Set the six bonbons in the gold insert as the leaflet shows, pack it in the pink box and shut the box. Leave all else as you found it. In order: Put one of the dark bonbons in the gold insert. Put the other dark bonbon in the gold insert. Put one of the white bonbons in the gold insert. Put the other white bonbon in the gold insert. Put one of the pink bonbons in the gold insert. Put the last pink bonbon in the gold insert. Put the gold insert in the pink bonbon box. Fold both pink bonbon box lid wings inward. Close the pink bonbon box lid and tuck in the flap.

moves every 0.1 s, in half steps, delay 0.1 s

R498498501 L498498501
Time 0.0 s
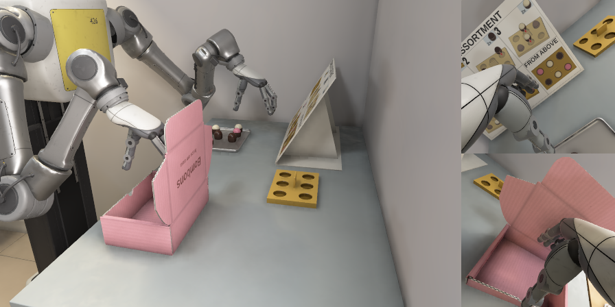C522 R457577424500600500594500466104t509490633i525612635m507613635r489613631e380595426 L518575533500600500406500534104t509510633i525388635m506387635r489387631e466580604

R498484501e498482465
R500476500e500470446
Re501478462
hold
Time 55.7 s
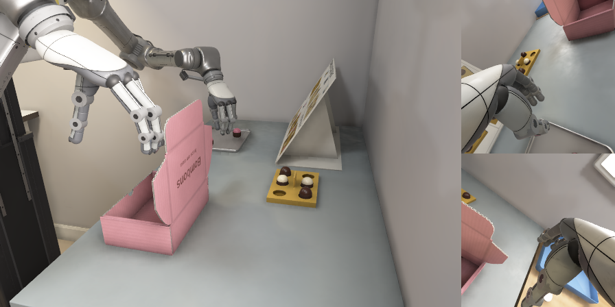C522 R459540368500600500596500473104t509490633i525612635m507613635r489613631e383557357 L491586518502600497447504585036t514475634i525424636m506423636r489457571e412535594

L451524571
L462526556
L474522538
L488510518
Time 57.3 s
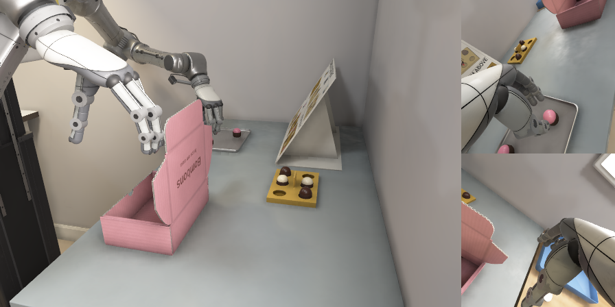C522 R459540368500600500596500473104t509490633i525612635m507613635r489613631e383557357 L481594533501600497444503583036t514475634i525424636m506423636r489457571e395529601

L500536500t500498500i500503500m500503500e493526483
L497526499t501495500i500506500m500506500e496518489
L497516499t501495500i500506500e498510494
L497506499t501495500i500506500m500506500e499504496
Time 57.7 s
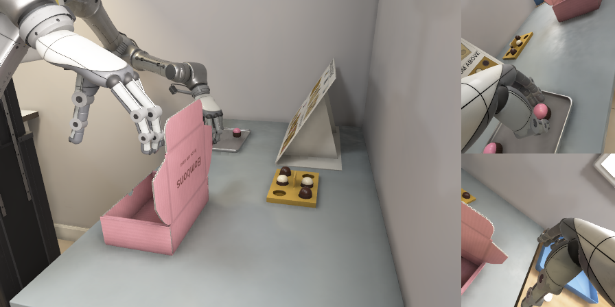C522 R459540368500600500596500473104t509490633i525612635m507613635r489613631e383557357 L481601533501600497444503583031t515474634i525426636m506426636r489457571e394532599

Lt501496500i500506500m500506500e501502497
Lt500500499i500502500m500501500
Lt500495499i500502499m500502499r500500499
L498496501t501490497i499503498m500503497r500500497
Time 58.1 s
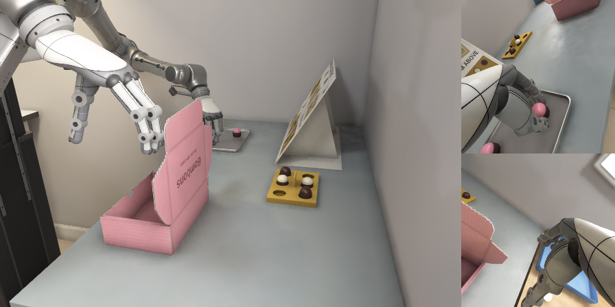C522 R459540368500600500596500473104t509490633i525612635m507613635r489613631e383557357 L481601533502600497444503583024t515471635i526432636m506431636r489457571e394533598

L498470501t501487497i499505498m500505497
L499442498t501489497r500500497
L503422486t501489498i499506499r500500497
L509420468500498500500t501489498m500506499r500500497
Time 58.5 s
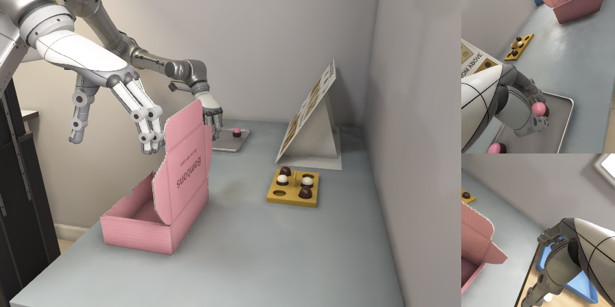C522 R459540368500600500596500473104t509490633i525612635m507613635r489613631e383557357 L481596533502600497444503583022t515469634i525431635m506430635r489457568e394530600

L520440436500490500500t501490498r500500497
L530468408500482500500t501489497r500499497
L536486391500480500500t501489497m500505498r500499497
L538490386499480498500t501489497r500499497
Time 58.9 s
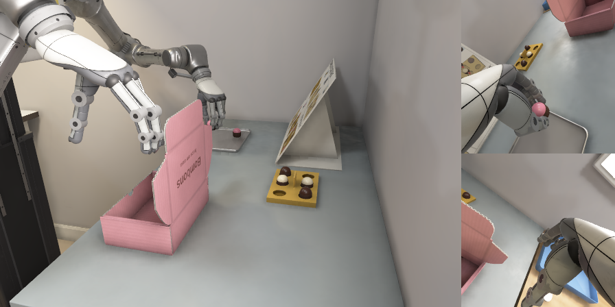C522 R459540368500600500596500473104t509490633i525612635m507613635r489613631e383557357 L485584521502600498439503579022t515469634i525432636m507431636r489456564e401535596

L536492386499482498500t501489497r500499498e558586397
L536494386499482498500t501489497
L537494388499482498500t500489497r500498499
L537494388499482498500t500489497
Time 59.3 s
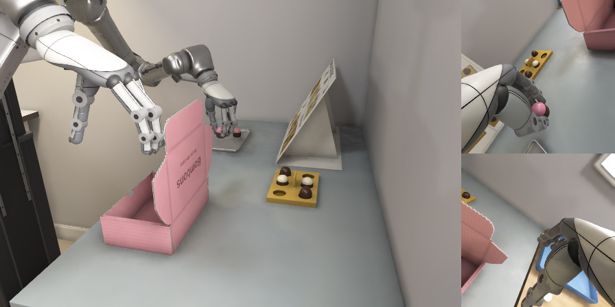C522 R459540368500600500596500473104t509490633i525612635m507613635r489613631e383557357 L493583498502600498428503570022t515469634i525432636m507431636r489455561e413553576

L540494391500482500500t500489497
L546494395500480500500t500489497
L563496410501478497500t500490497
L581498429501478497500t500490497
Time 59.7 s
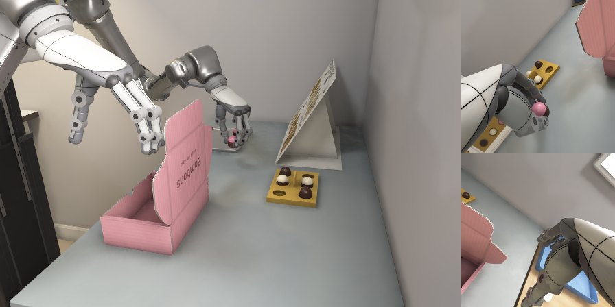C522 R459540368500600500596500473104t509490633i525612635m507613635r489613631e383557357 L504582473502600498418503558022t515469634i525432636m507431636r489453560e429562547

L599502458499480498500t500489498
L611504486499480498500t500489498
L616506510499480498500t500489498
L615506518499482498500t500489497
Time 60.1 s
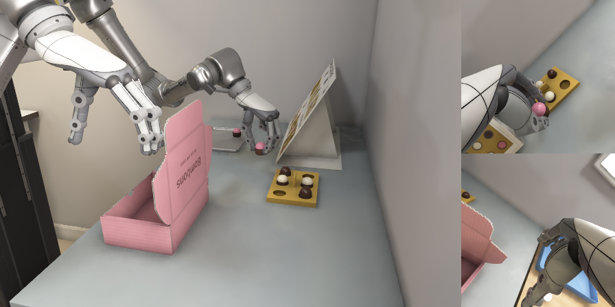C522 R459540368500600500596500473104t509490633i525612635m507613635r489613631e383557357 L525583465502600499411502545022t515469634i525432636m507431636r489453560e442558534

L608514511499484496500t500489497
L595524496499488496500t500489497
L571528484t500489497
L546524481t500489497
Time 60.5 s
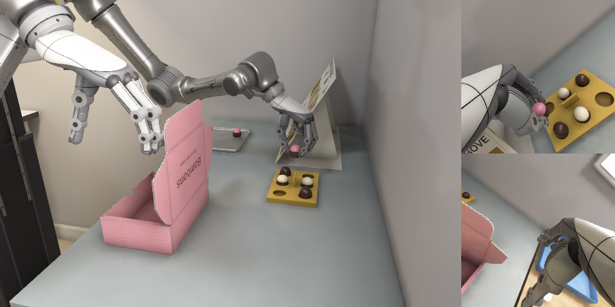C522 R459540368500600500596500473104t509490633i525612635m507613635r489613631e383557357 L547587465502600499407502536022t515469634i525432636m507431636r489453560e453552525

L522514489501498497500t500489497
Lt500489497
Lt500489497
Lt500489497
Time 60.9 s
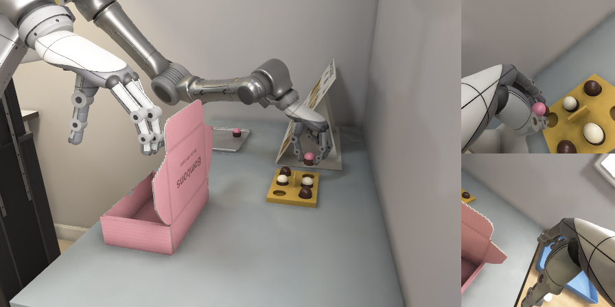C522 R459540368500600500596500473104t509490633i525612635m507613635r489613631e383557357 L551590462503600499406503535022t515469634i525432636m507431636r489453560e455551522

L499500503t500489497
Lt500489497
L499508503t500489497
L500526504t500489497
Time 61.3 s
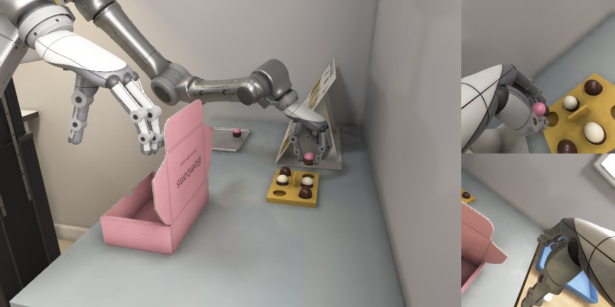C522 R459540368500600500596500473104t509490633i525612635m507613635r489613631e383557357 L551590462503600499406503535022t515469634i525432636m507431636r489453560e455551523

L500538506t500489497
L500542504t500489497
L499534503t500495499i500503499m500503499
L498524501t500500501i500501500m500501500
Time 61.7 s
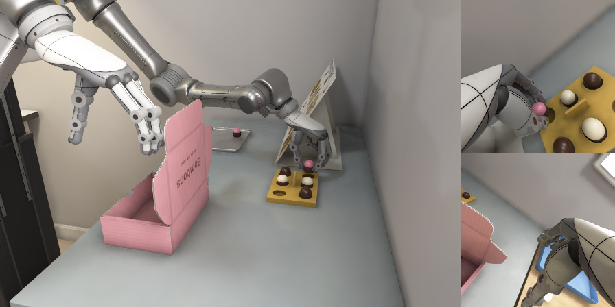C522 R459540368500600500596500473104t509490633i525612635m507613635r489613631e383557357 L551597463503600499406503535022t515469634i525432636m507431636r489453560e453552522

L498512501t500501500i500499500m500499500
hold
Lt500500499i500498500m500499500
Lt500501500m500499500
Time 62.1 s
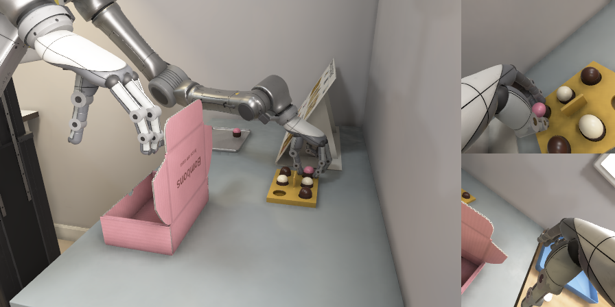C522 R459540368500600500596500473104t509490633i525612635m507613635r489613631e383557357 L551600463503600499406503535025t515471634i526430636m507429636r489453560e453553521

Lt499505500i499494500m500494500
Lt499507500i500493499m500494499r500502505
Lt499507500r500503507
Lt499507500i500498500m500499500r500503507
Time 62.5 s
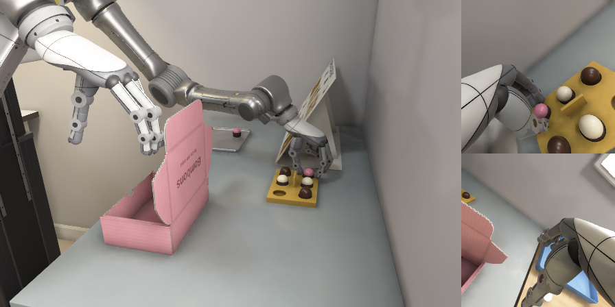C522 R459540368500600500596500473104t509490633i525612635m507613635r489613631e383557357 L552600463503600499406503535034t515474634i525424635m507424635r489455563e453553521

L497492503r500501506
L497466503
L493438505t500500501
L477422507499504498500t501496501r500500501
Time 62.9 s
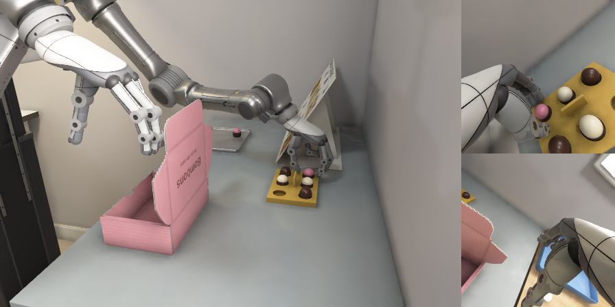C522 R459540368500600500596500473104t509490633i525612635m507613635r489613631e383557357 L551598463503600499406503535040t514480634i525423636m507423635r489457570e453553522

L453428517500506500500
L421452528500512500500e467516558
L398476536501518502500
L387492541499520503500
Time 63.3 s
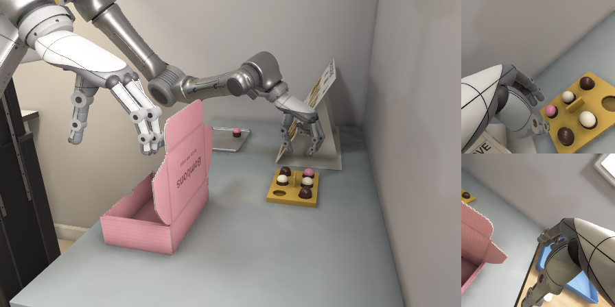C522 R459540368500600500596500473104t509490633i525612635m507613635r489613631e383557357 L543584466504600499408504539037t514476635i525423636m507423636r489457571e450554530

L389496547499520503500
L396498557501520502500
L408498571501520504500
L426500590500522504500
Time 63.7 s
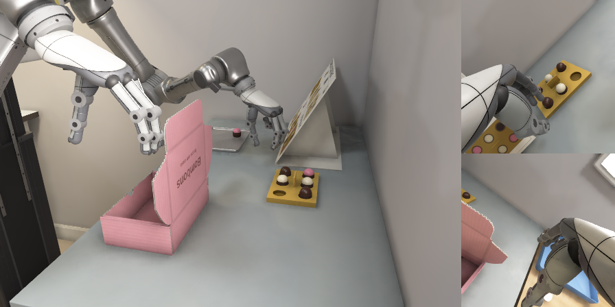C522 R459540368500600500596500473104t509490633i525612635m507613635r489613631e382557357 L521583475504600498414505551036t514476635i525423636m507423636r489457571e435559546

L447502603499524503500
L468504614499522503500
L487506617501520502500
L496506620501520502500
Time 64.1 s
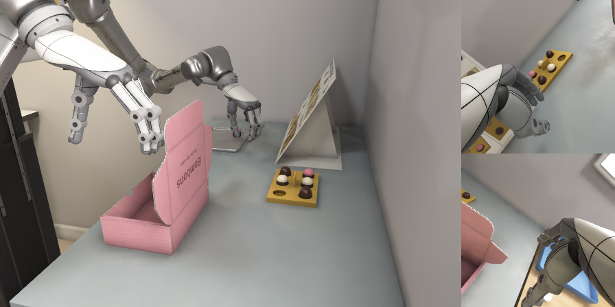C522 R459540368500600500596500473104t509490633i525612635m507613635r489613631e382557357 L509584495503600498423504564036t514476635i525423636m507423636r489457571e423555568

L500504618501520502500
L503504620500518500500
L502504618500518500500e483432571
L502506618498518501500e486432562
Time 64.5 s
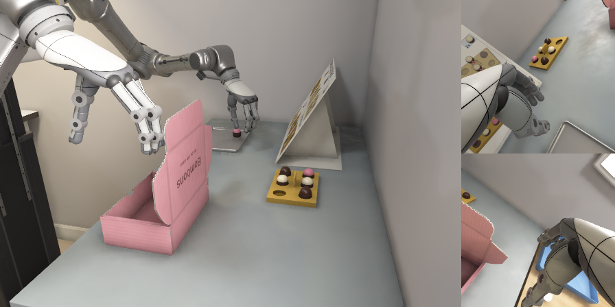C522 R459540368500600500596500473104t509490633i525612635m507613635r489613631e382557357 L509585520503600498433503574036t514476635i525423636m507423636r489457571e418541587

L499508615499518503500e489436554
L491516607501514502500
L485524592500508500500
L481524570
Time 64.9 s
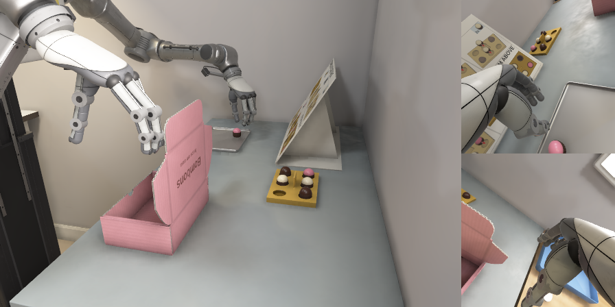C522 R459540368500600500596500473104t509490633i525612635m507613635r489613631e383557357 L509588546502600497443504582036t514476635i525423636m507423636r489457571e413526600

L482520546
L487512520503500501500
hold
L499498498
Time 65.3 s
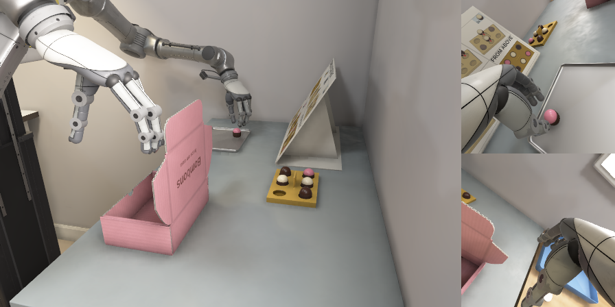C522 R459540368500600500596500473104t509490633i525612635m507613635r489613631e383557357 L506592554502600497443504582036t514476635i525423636m507423636r489457571e410525601

hold
L497502499
L495518498
L494532496
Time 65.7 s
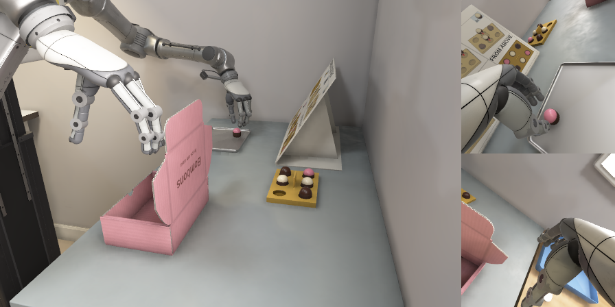C522 R459540368500600500596500473104t509490633i525612635m507613635r489613631e383557357 L506592554502600497443503582036t514476635i525423636m507423636r489457571e411525601

L497536497
L497532497t501496500i500503500m500503500
L497524499t501494500i500506500m500505500
L497514497t501494500m500505500
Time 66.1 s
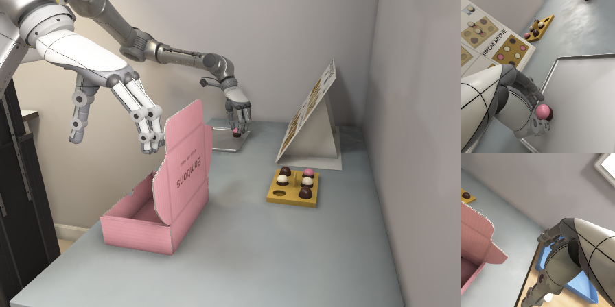C522 R459540368500600500596500473104t509490633i525612635m507613635r489613631e383557357 L506600554502600497443503582033t515474635i525425636m507425636r489457571e411530599

Lt501494500i500506500m500505500
Lt501495500i500506500m500505500
Lt500499500i500502500m500501500
Lt501494498i500502499m500502499
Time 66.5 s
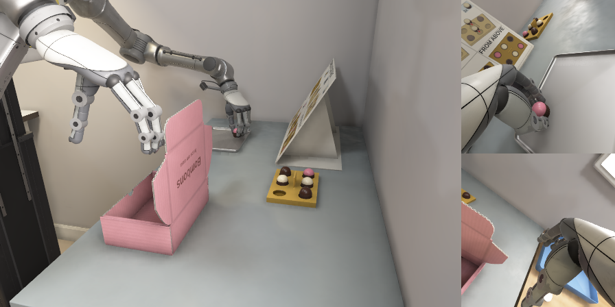C522 R459540368500600500596500473104t509490633i525612635m507613635r489613631e383557357 L506601554502600497443503582024t515470635i525430636m507430636r489457571e411530598

L498490501t501489497i499504498m500504498r500500497
L500464500t501486496i499506498m500505498
L500436496t501488497r500500497
L501420480t501488497i499507498m500506498r500500497
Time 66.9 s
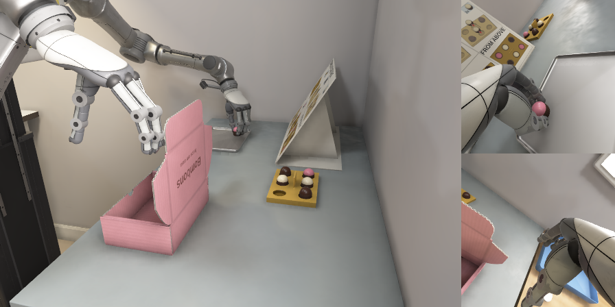C522 R459540368500600500596500473104t509490633i525612635m507613635r489613631e383557357 L506597554502600497443503582022t515468634i525430636m507430636r489457568e411527600

L504424462t501488497r500500497
L512450428t501488497r500500497
L518476400t501488497r500499497
L523490385t501488497r500499497
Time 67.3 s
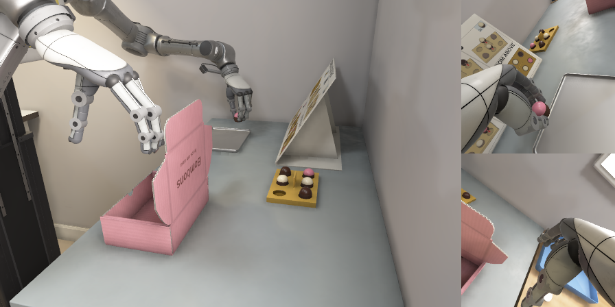C522 R459540368500600500596500473104t509490633i525612635m507613635r489613631e383557357 L507585547502600498443503582022t515468634i525430635m507430635r489457565e413524601

L522494383t501488497r500499497e550552443
L520496384t501488497r500499498e552554436
L518496385t501488497r500499498e553550433
L520498384t501488497r500499499e556548430
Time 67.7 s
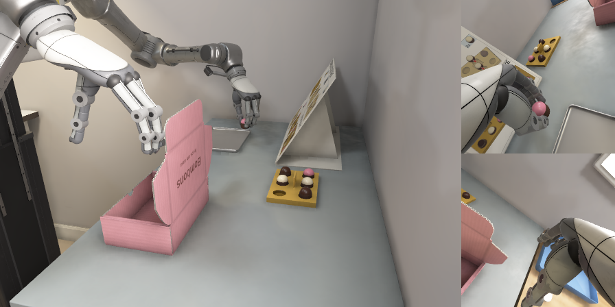C522 R459540368500600500596500473104t509490633i525612635m507613635r489613631e383557357 L512584523501600498443503582022t515468634i525430635m507430635r489455562e424534590

L523498385t501488497r500498499e556544424
L522498383t501488497
L520496384499502498500t501488497
L518498385t501488497
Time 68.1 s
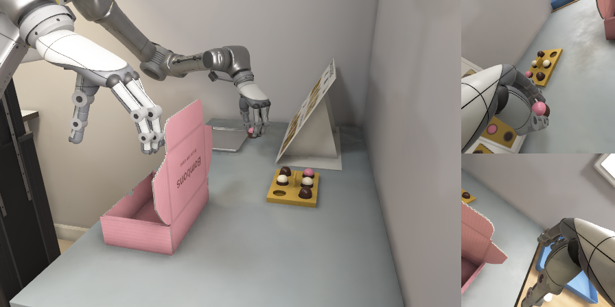C522 R459540368500600500596500473104t509490633i525612635m507613635r489613631e383557357 L517584499501600498443503582022t515468634i525430635m507430635r489453560e435543575

L521496386t501488497
L521498386t501488497
L521498386t501488497
L521500386t501488497
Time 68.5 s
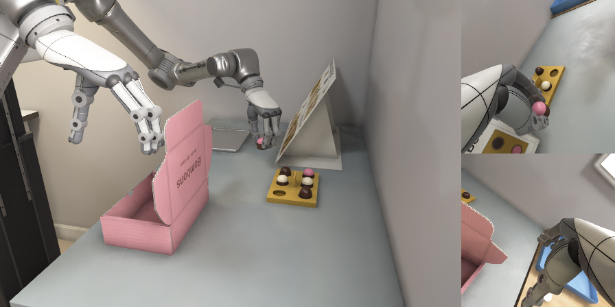C522 R459540368500600500596500473104t509490633i525612635m507613635r489613631e383557357 L522584475501600497444503583022t515468634i525430635m507430635r489453560e446548558

L520502389t501488497
L518510396t501488497
L517518407t501488497
L512524428t501488497
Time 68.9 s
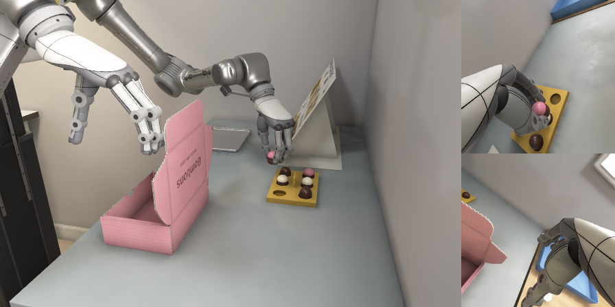C522 R459540368500600500596500473104t509490633i525612635m507613635r489613631e383557357 L527585452501600498444503583022t515468634i525430635m507430635r489453560e454549538

L507522454t501488497
L503512481t501488497
Lt501488497
Lt501488497
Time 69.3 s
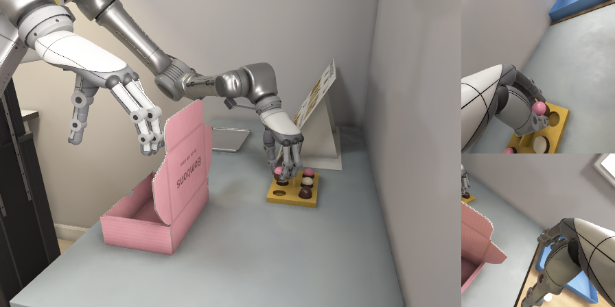C522 R459540368500600500596500473104t509490633i525612635m507613635r489613631e383557357 L529590441502600498444503583022t515468634i525430635m507430635r489453560e456549528

Lt501488497
Lt501488497
Lt501488497
L499500503t501488497
L500500504t501488497
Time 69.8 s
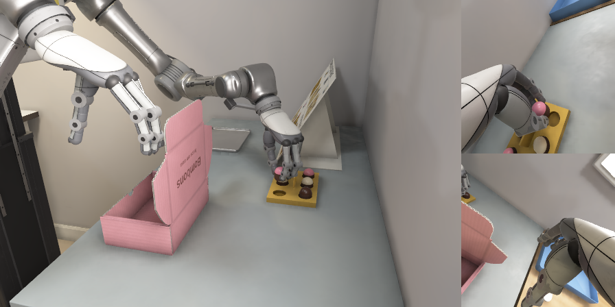C522 R459540368500600500596500473104t509490633i525612635m507613635r489613631e383557357 L529590441502600497444503583022t515468634i525430635m507430635r489453560e456549528

Lt501488497
Lt501488497
Lt501488497
Lt501488497
L498510501t501488497
L496528500t501488497
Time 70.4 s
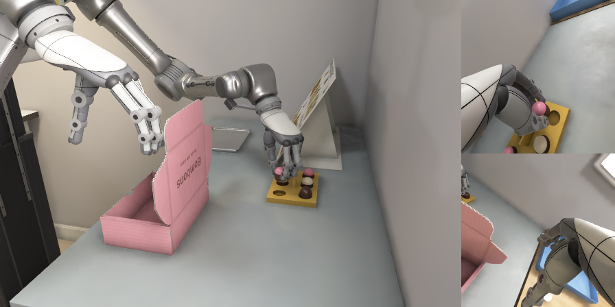C522 R459540368500600500596500473104t509490633i525612635m507613635r489613631e383557357 L529590441502600497444503583022t515468634i525430635m507430635r489453560e456549528

L496538500t501488497
L496540501t501489497i499506499
L498532501t500495499i500503499m500502499
L498520501t500501500i500500499m500499500
